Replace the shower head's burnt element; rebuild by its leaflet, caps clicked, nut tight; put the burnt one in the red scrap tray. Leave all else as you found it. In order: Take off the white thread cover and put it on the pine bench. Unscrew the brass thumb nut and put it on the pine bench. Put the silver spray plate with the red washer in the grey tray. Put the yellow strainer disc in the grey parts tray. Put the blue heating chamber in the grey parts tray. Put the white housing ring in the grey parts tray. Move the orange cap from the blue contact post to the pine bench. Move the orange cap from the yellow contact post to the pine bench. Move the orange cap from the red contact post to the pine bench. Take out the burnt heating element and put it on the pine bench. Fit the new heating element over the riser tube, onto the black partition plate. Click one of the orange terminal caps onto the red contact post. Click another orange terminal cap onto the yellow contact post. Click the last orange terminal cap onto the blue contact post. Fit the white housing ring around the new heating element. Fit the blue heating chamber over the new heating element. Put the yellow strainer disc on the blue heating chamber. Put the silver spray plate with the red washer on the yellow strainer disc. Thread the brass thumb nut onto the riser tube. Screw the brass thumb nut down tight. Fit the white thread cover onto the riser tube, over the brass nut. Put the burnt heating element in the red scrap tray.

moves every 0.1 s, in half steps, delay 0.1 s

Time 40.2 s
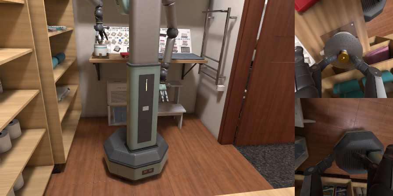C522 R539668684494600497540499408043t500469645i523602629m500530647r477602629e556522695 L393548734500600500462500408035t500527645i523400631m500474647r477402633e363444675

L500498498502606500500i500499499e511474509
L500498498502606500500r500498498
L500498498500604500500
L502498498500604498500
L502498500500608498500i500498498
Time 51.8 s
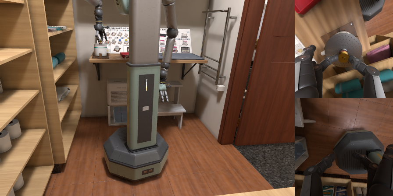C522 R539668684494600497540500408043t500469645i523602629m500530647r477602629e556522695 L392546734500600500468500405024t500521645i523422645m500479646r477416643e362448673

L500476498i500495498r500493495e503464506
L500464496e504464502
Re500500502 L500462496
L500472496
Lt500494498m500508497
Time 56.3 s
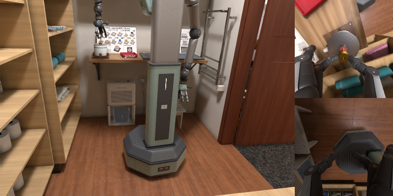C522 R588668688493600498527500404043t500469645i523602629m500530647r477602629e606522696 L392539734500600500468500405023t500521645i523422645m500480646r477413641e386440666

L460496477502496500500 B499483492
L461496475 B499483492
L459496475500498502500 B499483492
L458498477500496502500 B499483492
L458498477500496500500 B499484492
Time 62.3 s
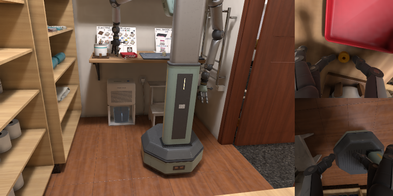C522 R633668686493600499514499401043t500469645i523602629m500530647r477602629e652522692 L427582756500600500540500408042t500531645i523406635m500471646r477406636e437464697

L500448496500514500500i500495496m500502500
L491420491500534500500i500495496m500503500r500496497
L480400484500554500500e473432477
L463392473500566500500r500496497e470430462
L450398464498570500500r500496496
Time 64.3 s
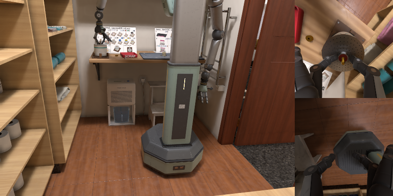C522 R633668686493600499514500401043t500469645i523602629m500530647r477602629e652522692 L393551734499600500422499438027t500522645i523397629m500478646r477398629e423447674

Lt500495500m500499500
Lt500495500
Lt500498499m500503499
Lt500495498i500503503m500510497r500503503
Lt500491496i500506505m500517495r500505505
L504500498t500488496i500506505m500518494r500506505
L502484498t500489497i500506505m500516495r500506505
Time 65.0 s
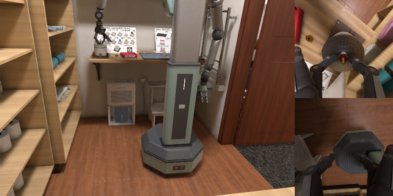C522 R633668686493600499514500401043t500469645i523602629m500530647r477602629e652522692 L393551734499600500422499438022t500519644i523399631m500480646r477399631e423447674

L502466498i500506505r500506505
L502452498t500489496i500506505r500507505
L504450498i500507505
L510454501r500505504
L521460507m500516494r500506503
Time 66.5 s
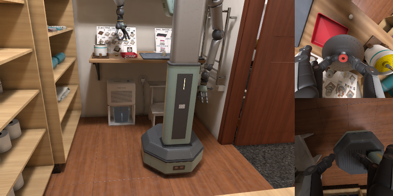C522 R633668686493600499514499401043t500469645i523602629m500530647r477602629e652522692 L441543753499600500422499438021t500518644i523414641m500480646r477422645e428443687

L612520543e548506574
L614520544i500504502
L614522544
L610522543500500498500
L608524543
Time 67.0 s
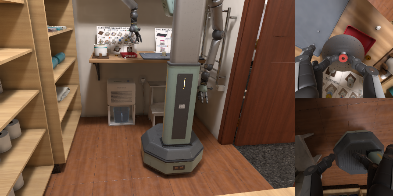C522 R633668686493600499514499401043t500469645i523602629m500530647r477602629e653522692 L472549766499600500422499438021t500518644i523422645m500480646r477422645e442447707

L610526543e579520566
L608528541e587518565
L610530543
L606536543
L596538538
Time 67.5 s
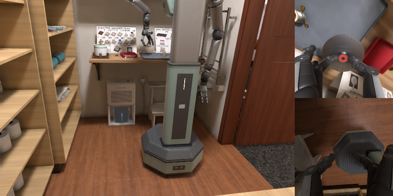C522 R633668686493600498514499401043t500469645i523602629m500530647r477602629e653522692 L502557778500600500422500438021t500518644i523422645m500480646r477422645e464453725

L568540524
L539538513
L513522506
hold
L496498498
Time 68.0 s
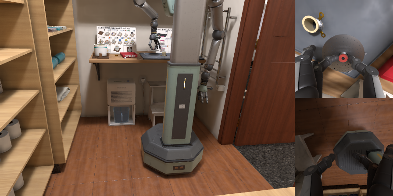C522 R633668686493600498514499401043t500469645i523602629m500530647r477602629e653522692 L519568785500600500422500438021t500518644i523422645m500480646r477422645e482461731

hold
L498500498
L498516498
L500532498
L500536496
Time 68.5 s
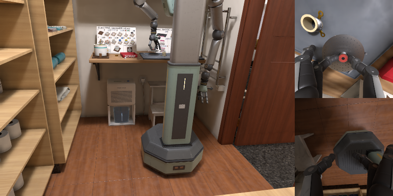C522 R633668686493600499514500401043t500469645i523602629m500530647r477602629e653522692 L518569785500600500422500438021t500518644i523422645m500480646r477422645e483462731

L498534496t500492497m500513496
L496528498t500497499m500504499
L498522498t500501500m500499500
L500512498
Lt500501500
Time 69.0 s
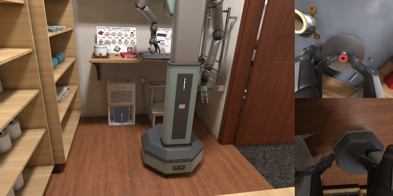C522 R633668686493600498514499401043t500469645i523602629m500530647r477602629e653522692 L518578785500600500422500438023t500519645i523422645m500479647r477422645e486468730

Lt500501500m500500499
Lt500503500m500498500
Lt500509500i500492496m500493500r500492496
Lt500508500i500486492r500486492
Li500484490m500496500r500486492
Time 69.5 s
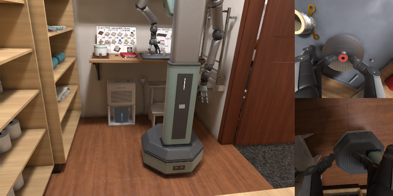C522 R633668686493600499514500401043t500469645i523602629m500530647r477602629e653522692 L519579785500600500422500438032t500524645i523419644m500474646r477419644e487469730

Li500487491m500500501r500487491
L496494496i500490493m500501500r500488491
L491476493500502500500r500490492
L479456489i500495497
L449448476500506500500i500495497r500496497e437456490
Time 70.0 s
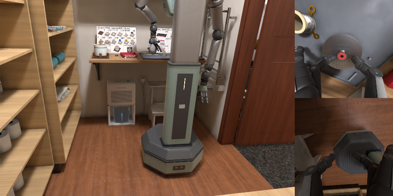C522 R633668686493600498514499401043t500469645i523602629m500530647r477602629e653522692 L517576784500600500421500439038t500528645i523402632m500473647r477400631e485467730

L414448462500512500500
L395452455500514500500
L391456453500512500500i500499499
L391460453498512500500
L389462451498514500500e420460444
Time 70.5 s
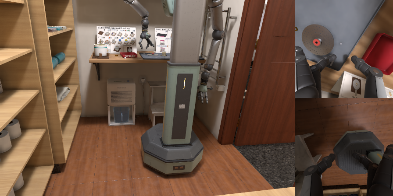C522 R633668686493600499514500401043t500469645i523602629m500530647r477602629e653522692 L492563774500600501415500447038t500528645i523399631m500473646r477397629e460456722

L391464451500514500500
L393464453500512500500i500498498
L391466453498512500500
L389466453498514500500
L389466451500514500500
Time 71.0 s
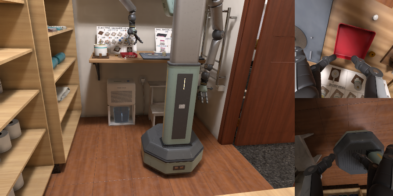C522 R633668686493600499514500401043t500469645i523602629m500530647r477602629e653522692 L462553762500600500409500459038t500528645i523399631m500473646r477397629e439447704

L391468453500512500500e459476435
L391470453500512502500
L391470453500512502500
L389470451500512500500
L387472450500514500500
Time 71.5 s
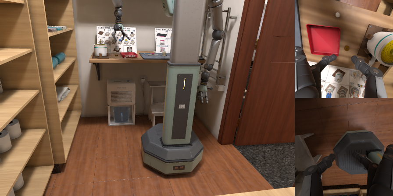C522 R633668686493600499514500401043t500469645i523602629m500530647r477602629e653522692 L431545749500600500405500470038t500528645i523399631m500473646r477397629e427441684

L389476451500514502500
L391480453500512502500e491490471
Re498500500 L393486453500512502500
L404496458500512502500
L437516470500508502500
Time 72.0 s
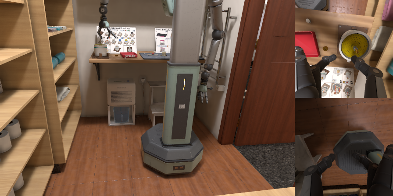C522 R633668686493600499514499401043t500469645i523602629m500530647r477602629e653522692 L397541735500600500401500483038t500528645i523399631m500473646r477397629e422441672

L469532486500504502500
L493544495
L502546498t500499500i500498498m500501500
L504544496t500495500m500505500
L502538496
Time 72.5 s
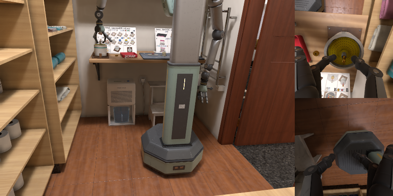C522 R633668686493600498514499401043t500469645i523602629m500530647r477602629e653522692 L393553734500600500401500485036t500527645i523399631m500474646r477397629e423445675

L502522498i500498498m500505500
Lt500495500m500505500
hold
Lt500496500m500504500
Lt500501500m500501500
Lt500497499i500498498m500506498r500501501
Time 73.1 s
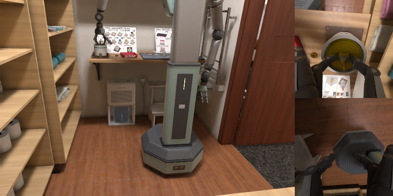C522 R633668686493600499514500401043t500469645i523602629m500530647r477602629e653522692 L393555734499600500401499485026t500523645i523400632m500479646r477397629e424447676

Lt500493497i500501501m500512496r500504504
Lt500489497i500504504m500516495r500506505
Li500507505m500515495r500507506
Li500507505r500506505
Li500507505r500506505
Li500507504r500507505
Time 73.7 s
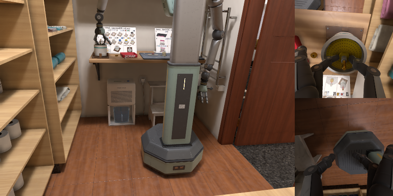C522 R633668686493600499514500401043t500469645i523602629m500530647r477602629e653522692 L393555734499600500401499485023t500521644i523407637m500481646r477404635e424447676

Li500507504
Li500506503
Li500507504r500503502
hold
Li500506503r500503502
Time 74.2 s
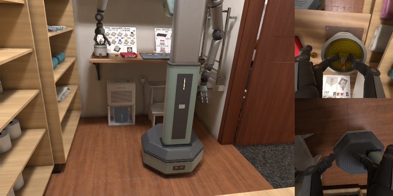C522 R633668686493600499514500401043t500469645i523602629m500530647r477602629e653522692 L393555734499600500401499485023t500521644i523416642m500481646r477411640e424447676

L502498496
L502484496e497504494
L502464498e495502487
L502452498
L502450496
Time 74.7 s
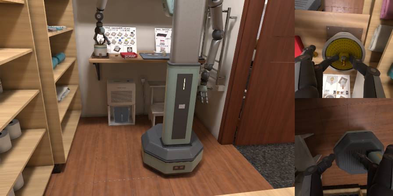C522 R633668686493600499514499401043t500469645i523602629m500530647r477602629e653522692 L393552734500600500401500485023t500521645i523422645m500481646r477413642e423447674

L504452498
L508454501
L526462503
L552474506e499486490
L587490510e501490494
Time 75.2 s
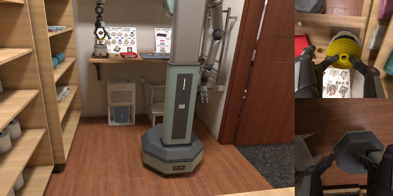C522 R633668686493600499514499401043t500469645i523602629m500530647r477602629e653522692 L395540734500600500401500485023t500521645i523422645m500481646r477414642e422443670

L613502515e500496500
L625508517
L625512517
L625516517
L623516517500500498500
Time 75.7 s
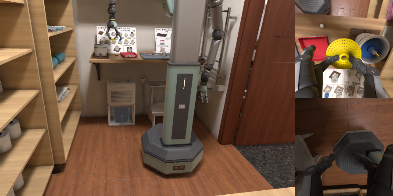C522 R633668686493600499514500401043t500469645i523602629m500530647r477602629e653522692 L424541738499600500401499485023t500521645i523422645m500481646r477414642e422442670

L623516517e518498552
L625518517
L623518517
L623520515
L621520516
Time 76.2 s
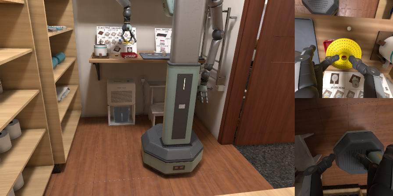C522 R633668686493600499514499401043t500469645i523602629m500530647r477602629e653522692 L458547743499600500401499485023t500521645i523422645m500481646r477414642e427443685

L623522517e549512582
L621522516e558512585
L621522516
L621522516
L619524516
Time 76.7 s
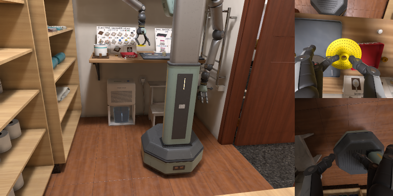C522 R633668686493600499514500401043t500469645i523602629m500530647r477602629e653522692 L492553748499600500401499485023t500521645i523422645m500481646r477414642e442448707

L621526516
L619528516500500498500e595528566
L617532516e600530558
L609534515e599532548
L581536510
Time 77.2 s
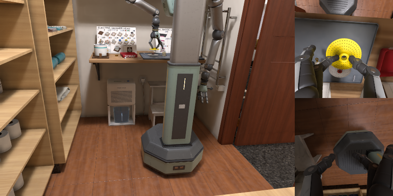C522 R633668686493600498514499401043t500469645i523602629m500530647r477602629e653522692 L524561753500600500401500485023t500521645i523422645m500481646r477414642e466456725

L546532503
L518520500
L502506498
hold
hold
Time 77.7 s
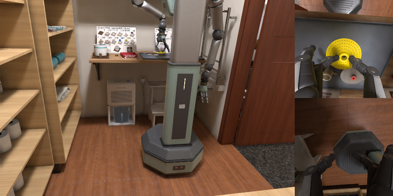C522 R633668686493600498514499401043t500469645i523602629m500530647r477602629e653522692 L537568755500600500401500485023t500521645i523422645m500481646r477414642e478462729

hold
hold
L498516498
L498534498
L498540498
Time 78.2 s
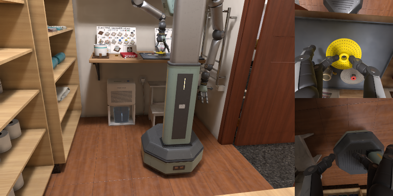C522 R633668686493600499514500401043t500469645i523602629m500530647r477602629e653522692 L537570755500600500401500485023t500521645i523422645m500481646r477414642e478462729

L500534498t500493498m500510497
L500528496t500497499m500504499
L498522498t500501500m500499500
L498512498
Lt500501500
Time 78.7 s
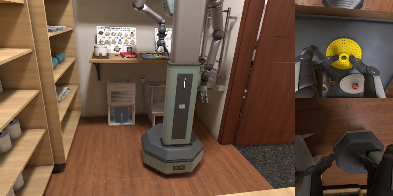C522 R633668686493600498514499401043t500469645i523602629m500530647r477602629e653522692 L537579755500600500401500485025t500522645i523422645m500480646r477414642e480468728

Lt500501500m500500499
Lt500503500m500497500
Lt500506500i500492496m500494500r500495496
Li500486492r500492494
Li500481488r500488491
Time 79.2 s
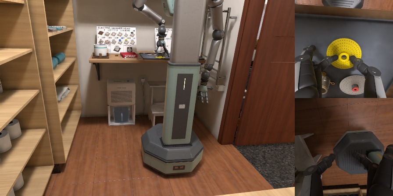C522 R633668686493600499514500401043t500469645i523602629m500530647r477602629e653522692 L537579755500600500401500485031t500525645i523421645m500477646r477413641e480469728

Li500487491r500488491
L498496498i500489492r500491493
L488476497i500493494
L471456492i500495496
L435448488r500499499
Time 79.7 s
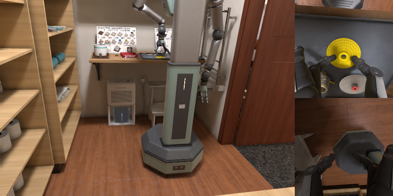C522 R633668686493600498514499401043t500469645i523602629m500530647r477602629e653522692 L536578755500600500401500485038t500529645i523401632m500473646r477399631e479467728

L401452484i500498499r500499499e413454470
L384456480e406452459
L382458478
L382462478
L380462480
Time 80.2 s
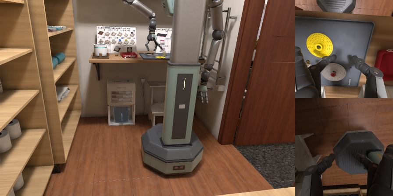C522 R633668686493600499514500401043t500469645i523602629m500530647r477602629e653522692 L511565751500600501401500485038t500529645i523397629m500473646r477398629e456456719

L380464480
L382466480e436466430
L382466480
L381466482
L380468480
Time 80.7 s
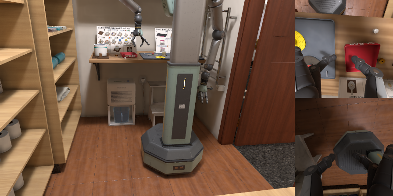C522 R633668686493600499514500401043t500469645i523602629m500530647r477602629e653522692 L477555746501600501401501485038t500529645i523397629m500473646r477398629e435447698

L382470480
L380470480500500502500e471482436
L381470482
L381472482
L378474479
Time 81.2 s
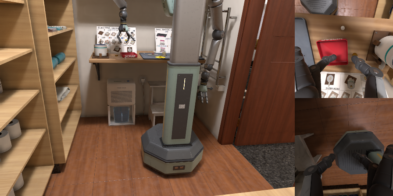C522 R633668686493600499514500401043t500469645i523602629m500530647r477602629e653522692 L444547741500600500401501485038t500529645i523397629m500473646r477398629e424443678

L380474480
L380476480
L382480480e501492494
L384486480
L405502485
